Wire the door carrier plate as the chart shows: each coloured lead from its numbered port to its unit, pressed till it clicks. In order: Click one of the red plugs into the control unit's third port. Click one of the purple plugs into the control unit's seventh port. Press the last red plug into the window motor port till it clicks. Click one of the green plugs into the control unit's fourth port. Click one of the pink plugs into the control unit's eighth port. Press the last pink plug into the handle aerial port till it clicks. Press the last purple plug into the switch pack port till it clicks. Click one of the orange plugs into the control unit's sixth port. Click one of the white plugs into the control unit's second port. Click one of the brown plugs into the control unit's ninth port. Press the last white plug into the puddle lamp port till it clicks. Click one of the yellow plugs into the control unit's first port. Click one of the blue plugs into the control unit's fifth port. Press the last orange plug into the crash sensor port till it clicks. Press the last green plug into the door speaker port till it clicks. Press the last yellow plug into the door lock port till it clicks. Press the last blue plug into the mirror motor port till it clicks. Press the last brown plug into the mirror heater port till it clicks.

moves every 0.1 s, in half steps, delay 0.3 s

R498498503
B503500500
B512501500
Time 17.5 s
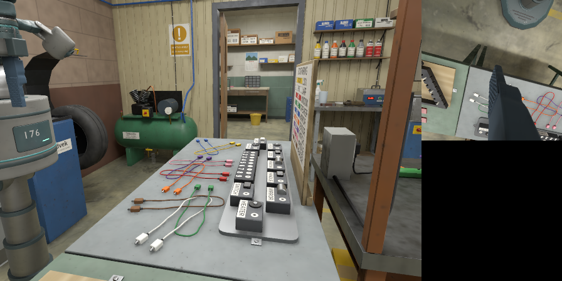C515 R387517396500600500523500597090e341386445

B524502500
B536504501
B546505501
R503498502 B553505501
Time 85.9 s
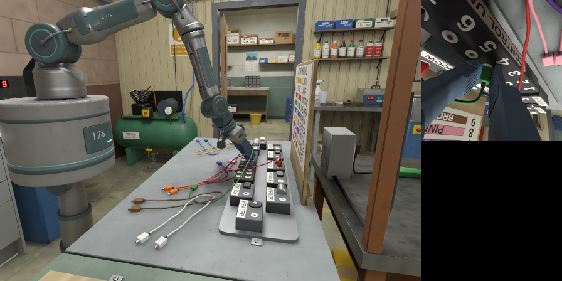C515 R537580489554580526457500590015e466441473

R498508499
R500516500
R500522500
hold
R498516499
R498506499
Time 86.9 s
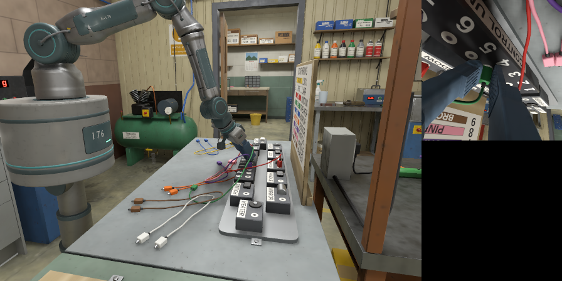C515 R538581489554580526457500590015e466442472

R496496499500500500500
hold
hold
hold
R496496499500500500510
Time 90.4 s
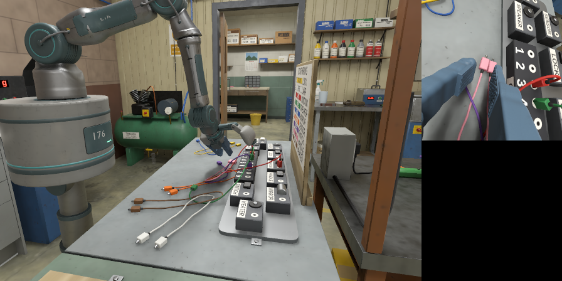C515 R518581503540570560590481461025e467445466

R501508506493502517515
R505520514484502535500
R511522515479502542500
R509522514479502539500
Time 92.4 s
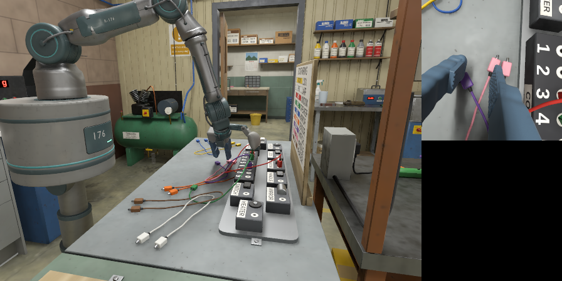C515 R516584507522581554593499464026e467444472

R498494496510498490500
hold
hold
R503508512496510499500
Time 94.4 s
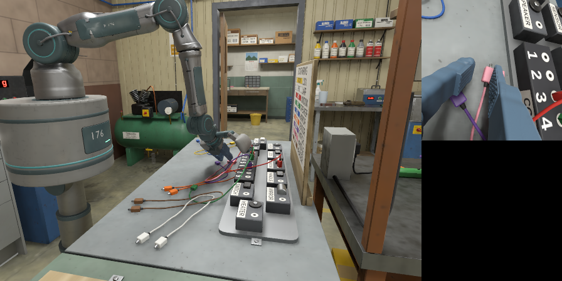C515 R520589511546569556586481452026e469453475

R504502501
R502496497500500500500
R498490489
R493494485
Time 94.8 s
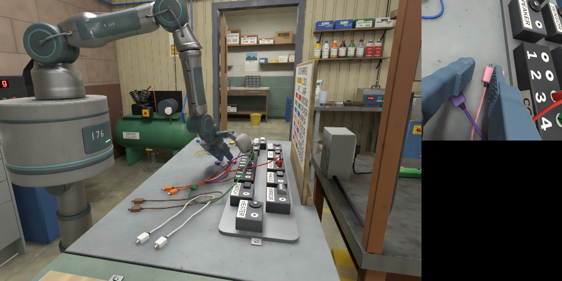C515 R520589511547569555585481451022e469452475

R491500486
R493506490
R496508495
R498510499
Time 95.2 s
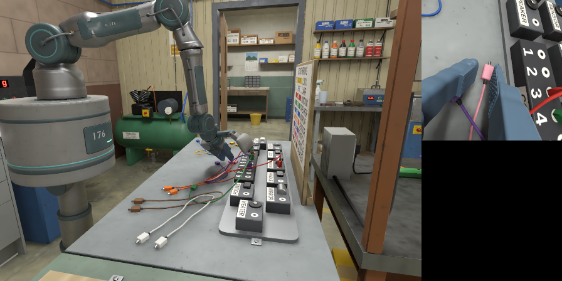C515 R520588509546569555586481452021e469452473

R499508502
R499504502
R499504502
R498504506
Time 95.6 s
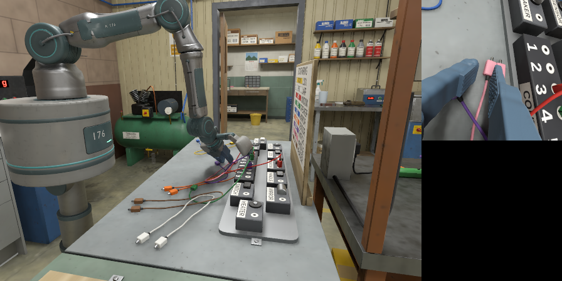C515 R520590508547569555585481452021e469453473

R496504509
R493504512
R492504514
R493504517
R491502516
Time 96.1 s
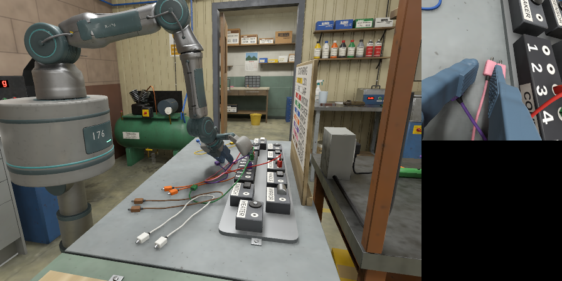C515 R520591509547569555585481451021e469454474

R493502510
hold
hold
R500500507
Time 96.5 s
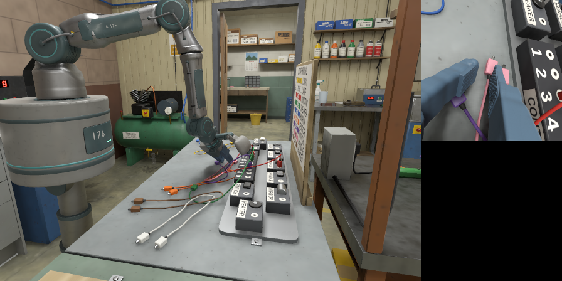C515 R519591512547569555585481452021e469454476

R501498513
R503498520
R504498518500500500505
R500488510
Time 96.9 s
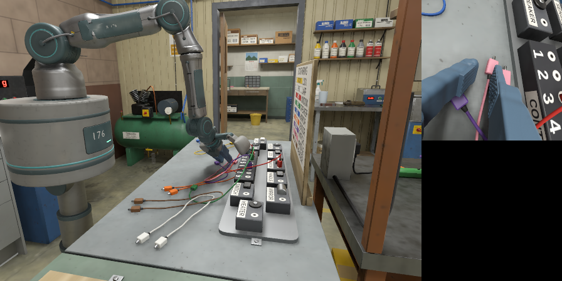C515 R519591512547569555585481452021e469454477

R496476499498500499500
R495458489493496500500
R493450480489492502500
R494454478489492502500
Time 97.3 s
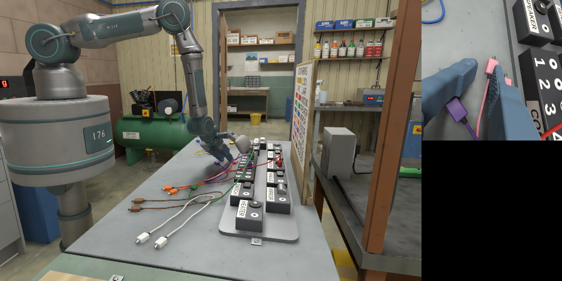C515 R520590515547569555585481452026e469452479

R493470480490494500500
R495484489493496500500
hold
hold
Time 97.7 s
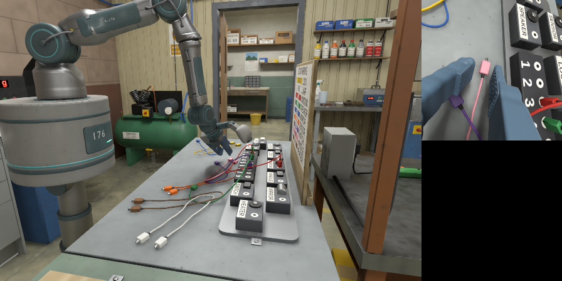C515 R519581512544573552588478457026e466442477

hold
R501508508506500499500
R507518518510500500500
R508528523513498499500
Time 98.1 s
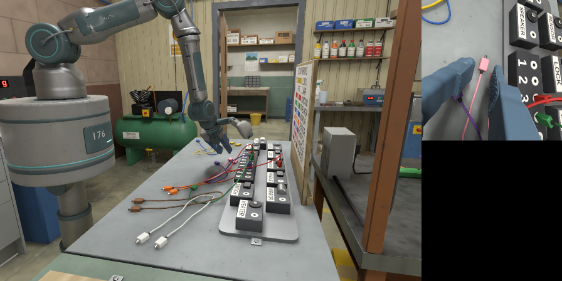C515 R519580511543575551588477459026e465441477

R511526523513498499500
R507524515
R507518508503500500500
R503512502
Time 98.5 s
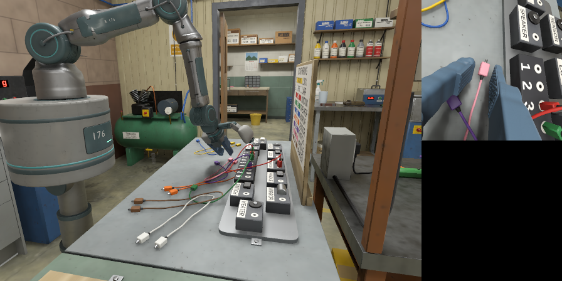C515 R520585515543571556589480458026e468449478

R503508500
R502510501
R503510502
R502504501
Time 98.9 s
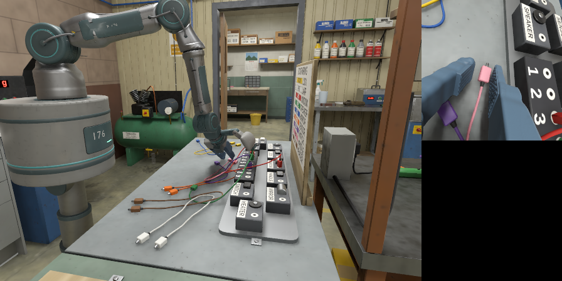C515 R522589516543569558589481458026e469453478

R500504500
hold
hold
R500500497
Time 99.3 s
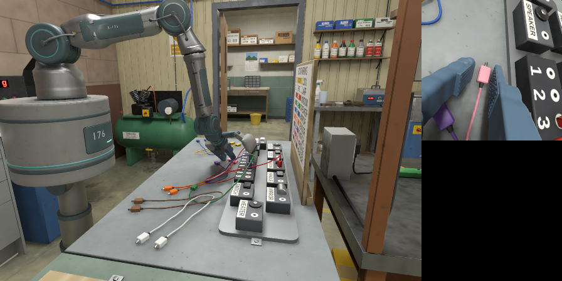C515 R523591517542570558589481458026e469455478

R500498497
hold
R497500498501500498473
hold
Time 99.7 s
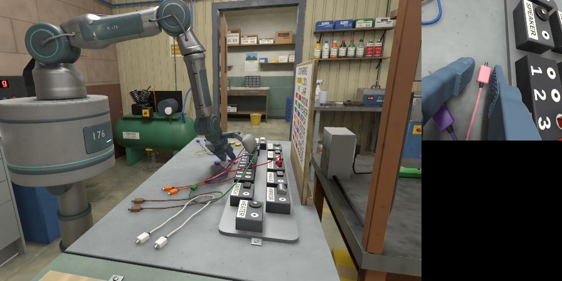C515 R523591517542570558589482458027e469455478

hold
hold
hold
hold
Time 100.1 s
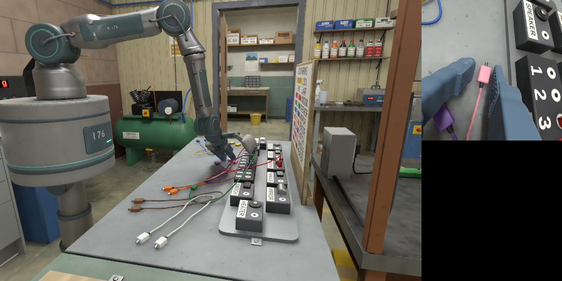C515 R523591517543569558589481458015e469456478

hold
hold
R498498499500500500510
R498498499500500500507
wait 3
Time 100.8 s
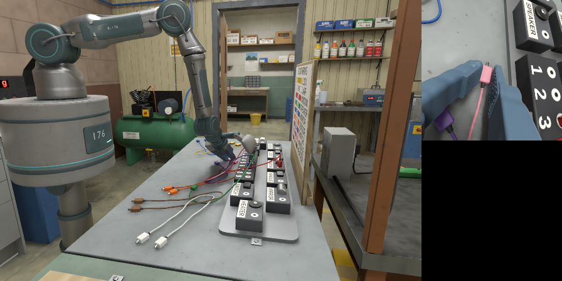C515 R523591517543569558589481458017e470456478

R497496498
R495496496
hold
R497498498
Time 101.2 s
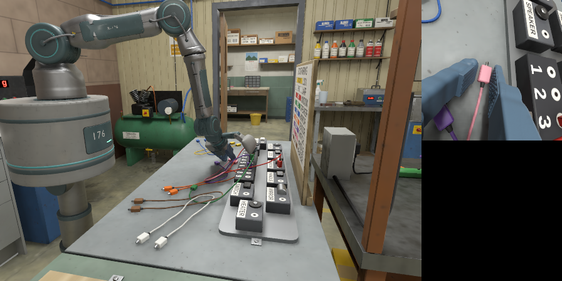C515 R523591517543569558589481458022e469456478

R498498499500500500478
hold
hold
hold
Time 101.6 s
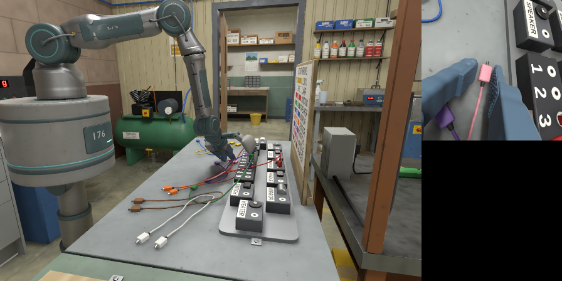C515 R523591516543569558589481458022e469455478

R497498498
hold
hold
R495486496
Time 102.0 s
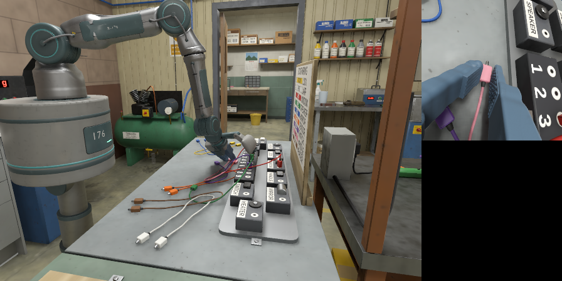C515 R523591516543569558589481458015e469455478

R492474494498498499500
R478462486495490496500
R456460475490478493500
R431466462485466487500
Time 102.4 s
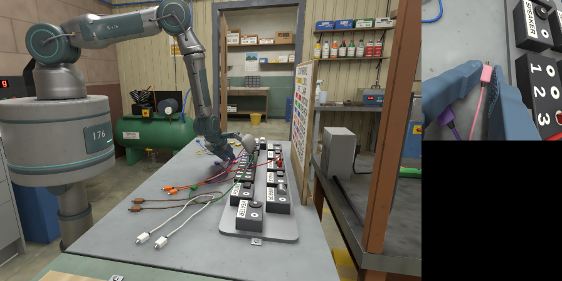C515 R522589516543569558589481458015e469453477

R411476452481454481500
R398484446481446479500
R400486444480444476500
R421484442482442470500
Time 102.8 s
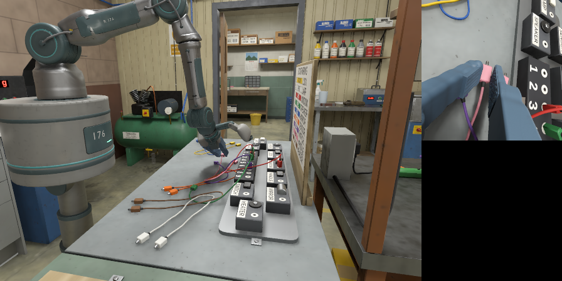C515 R510583509536572559593469482015e467444471

R452476440482438460500
R493466438481434449500
R529458437480432439500
R552454436477430434500
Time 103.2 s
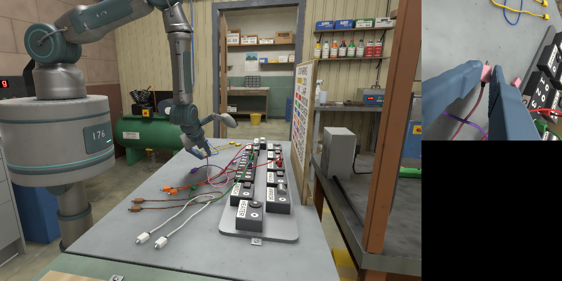C515 R494579497527574562581448526015e464438459

R562452436472428430500
R566454434469428428500
R567462432469428428500
R571474430466428428500
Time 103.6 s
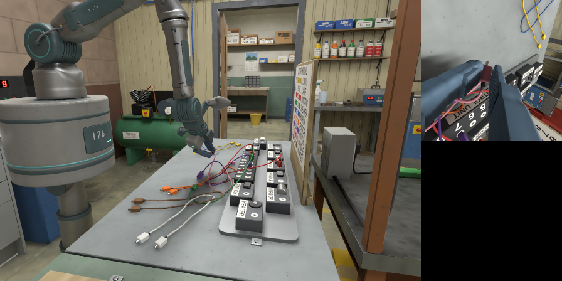C515 R503570483530571563526430567015e459433449

R573486427462428430500
R570498427463432436500
R562510432465438442500
R548524444473454456500
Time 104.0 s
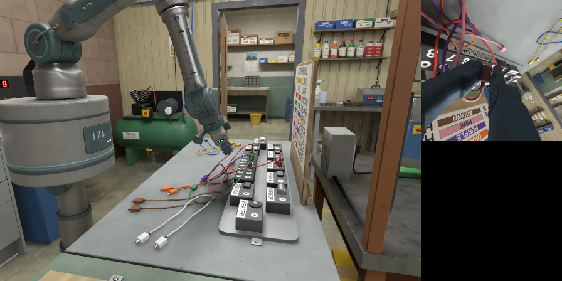C515 R518565468533570563453455576015e458434441

R532532459481470471500
R515530476489486485500
R503522490
R498512499
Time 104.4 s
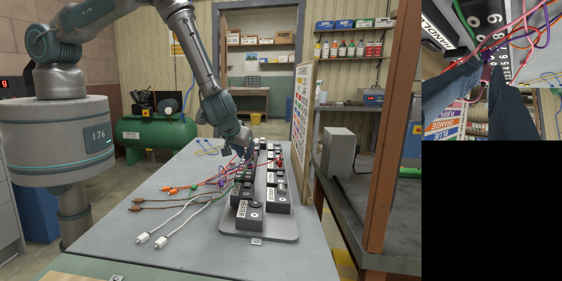C515 R529570456534571561419490557015e459443436

hold
hold
hold
hold
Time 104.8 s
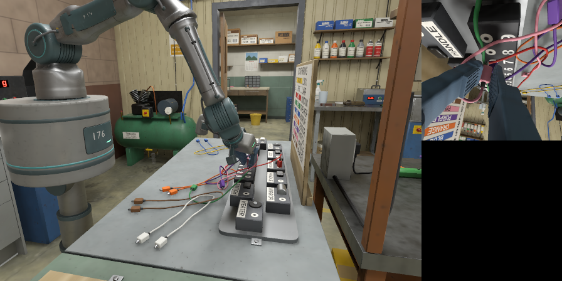C515 R529573454535572560418493556015e460446435

hold
hold
R498496503
hold
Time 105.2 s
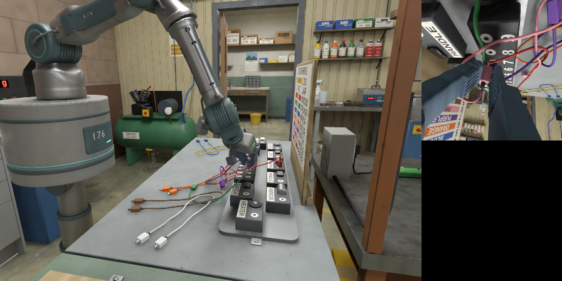C515 R529573454535572560418493556015e460446435

hold
R499498502
hold
R492490504
R484482505497500500500
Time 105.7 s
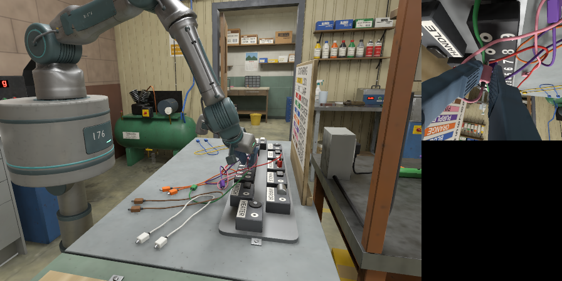C515 R529573454535572560418493556015e460446435

R482490504
R484508501
R490524500
R497528500
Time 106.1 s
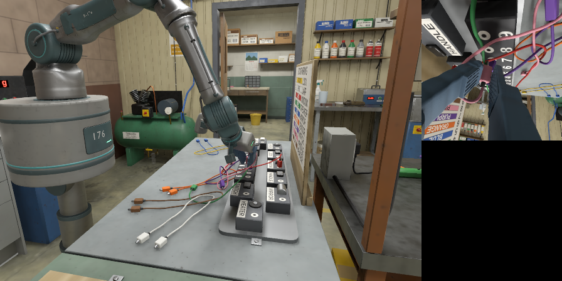C515 R528571455535572559418494557015e459443436

R502522501
R503512502
R509504504
R518500506
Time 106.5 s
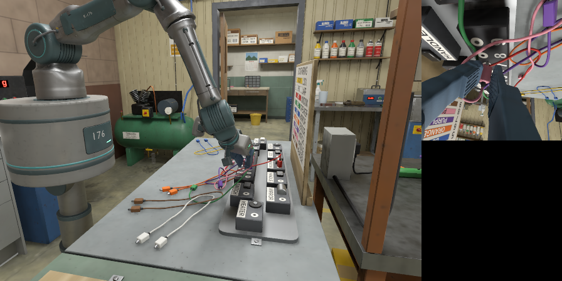C515 R527576455535573559418493556015e460448435

R525498506
R524498505
R506496502
R488496499
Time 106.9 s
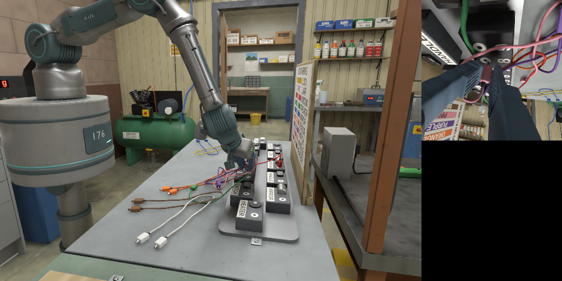C515 R530577455535573559418493556015e462450436

R484494498
R488496499
R494498501
hold
